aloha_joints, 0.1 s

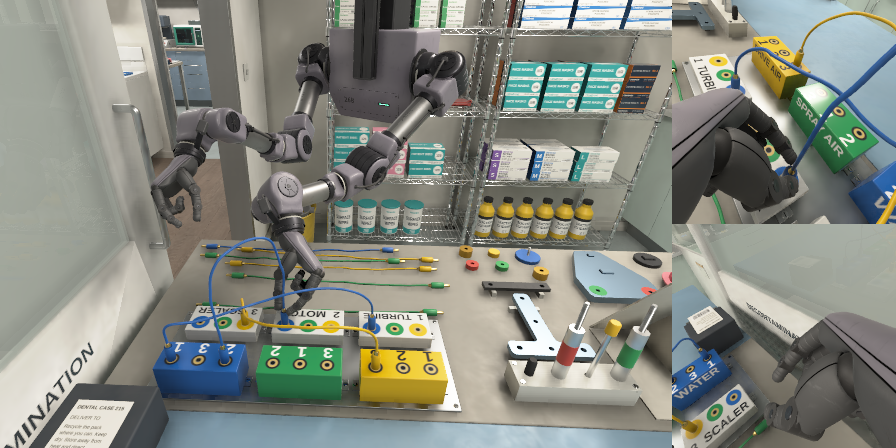R joints 49 -19 70 -1 -71 50, 738 -27 172, 20 68 -70, 91 -39 -13, 11, tips 15 28 124, 22 64 125, 5 44 74, -11 40 66, -27 37 59. L joints 47 -15 46 -54 -76 139, 734 226 69, 71 4 -70, 26 -94 21, 3, tips 11 -33 124, 21 -57 125, 5 -45 63, -12 -43 56, -28 -40 51. Torso joints 543. Base. Camera 1129 602 537, -72 -49 -48, -57 82 1
[0.821, -0.268, 0.809, -0.938, -1.325, 2.433, 0.03, 0.011, -0.033, 0.124, 0.021, -0.057, 0.125, 0.005, -0.045, 0.063, -0.012, -0.043, 0.056, -0.028, -0.040, 0.051, 0.856, -0.330, 1.227, -0.014, -1.247, 0.878, 0.12, 0.015, 0.028, 0.124, 0.022, 0.064, 0.125, 0.005, 0.044, 0.074, -0.011, 0.040, 0.066, -0.027, 0.037, 0.059, 0.543, 0.000, 0.000, 0.000]

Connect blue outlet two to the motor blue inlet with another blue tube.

[0.835, -0.274, 0.770, -0.995, -1.330, 2.440, 0.10, 0.014, -0.029, 0.124, 0.022, -0.062, 0.125, 0.005, -0.044, 0.068, -0.012, -0.041, 0.061, -0.027, -0.038, 0.055, 0.855, -0.330, 1.228, -0.014, -1.246, 0.878, 0.12, 0.015, 0.028, 0.124, 0.022, 0.064, 0.125, 0.005, 0.043, 0.074, -0.012, 0.040, 0.066, -0.027, 0.037, 0.060, 0.543, 0.000, 0.000, 0.000]
